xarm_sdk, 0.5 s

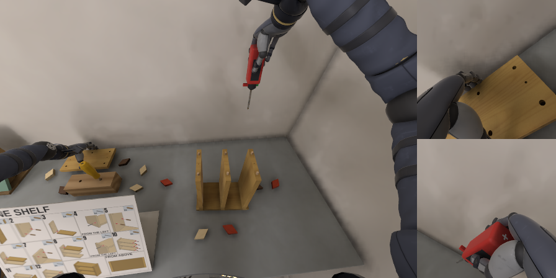R 613 -149 483, 0 0 -100, 100 7 0, 34, tips 25 29 122, 23 79 125, 4 78 125, -12 65 120, -27 73 109. L 572 606 39, -3 0 -100, -100 -9 3, 96, tips 15 12 121, 21 -118 117, 4 -118 117, -12 -119 113, -27 -110 99. Base. Head 0 47. Camera 131 1 670, 68 0 -73, 0 -100 0
right.set_servo_cartesian([612.8, -148.7, 483.4, 180.0, -0.2, 94.2])
right.set_gripper_position(303)
right.move_thumb(25.4, 29.1, 122.4)
right.move_index(22.5, 78.8, 125.5)
right.move_middle(4.3, 77.8, 125.4)
right.move_ring(-12.1, 65.2, 120.4)
right.move_little(-27.1, 72.6, 109.4)
left.set_servo_cartesian([572.5, 606.0, 39.2, 178.3, 0.0, -84.6])
left.set_gripper_position(850)
left.move_thumb(15.3, 12.0, 121.4)
left.move_index(21.2, -117.6, 116.6)
left.move_middle(4.1, -118.3, 116.8)
left.move_ring(-12.3, -118.8, 113.2)
left.move_little(-27.3, -109.6, 98.5)
base.move(0.0, 0.0, 0.0)
head.move(0.0, 47.0)

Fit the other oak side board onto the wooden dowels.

right.set_servo_cartesian([611.3, -149.3, 484.9, 179.9, -0.2, 94.2])
right.set_gripper_position(171)
right.move_thumb(26.2, 75.0, 94.1)
right.move_index(20.2, 42.4, 114.2)
right.move_middle(5.0, 65.6, 122.3)
right.move_little(-27.1, 72.7, 109.4)
left.set_servo_cartesian([560.0, 605.5, 149.5, 178.4, -0.1, -84.5])
left.move_thumb(15.3, -11.0, 125.4)
left.move_index(20.7, -103.8, 121.4)
left.move_middle(4.1, -113.4, 118.2)
left.move_ring(-12.3, -116.8, 114.6)
left.move_little(-28.3, -111.6, 97.5)
base.move(-0.2, 0.0, 0.0)
